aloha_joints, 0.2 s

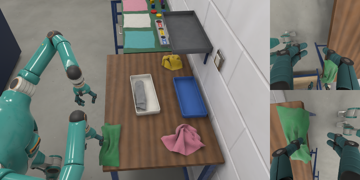R joints 116 48 -65 112 92 -98 -90, 451 -35 63, 11 -1 -99, -99 0 -11, 65, tips 0 -41 146, 12 41 147, -12 41 147. L joints 145 88 -99 131 -73 81 69, 411 219 100, 12 1 -99, 99 0 12, 42, tips 0 30 146, 12 -29 147, -12 -29 147. Torso joints 366. Base. Camera 641 -573 1045, 4 68 -74, 100 -6 -1
[2.525, 1.541, -1.720, 2.284, -1.269, 1.416, 1.205, 0.33, 0.000, 0.030, 0.146, 0.012, -0.029, 0.147, -0.012, -0.029, 0.147, 2.026, 0.835, -1.133, 1.951, 1.608, -1.713, -1.572, 0.52, 0.000, -0.041, 0.146, 0.012, 0.041, 0.147, -0.012, 0.041, 0.147, 0.366, 0.000, 0.000, 0.000]

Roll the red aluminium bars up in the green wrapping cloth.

[2.508, 1.437, -1.728, 2.284, -1.371, 1.335, 1.308, 0.32, 0.000, 0.029, 0.146, 0.012, -0.028, 0.147, -0.012, -0.028, 0.147, 2.010, 0.896, -1.136, 2.056, 1.531, -1.692, -1.543, 0.41, 0.000, -0.034, 0.145, 0.012, 0.035, 0.147, -0.012, 0.035, 0.147, 0.366, 0.000, 0.000, 0.000]
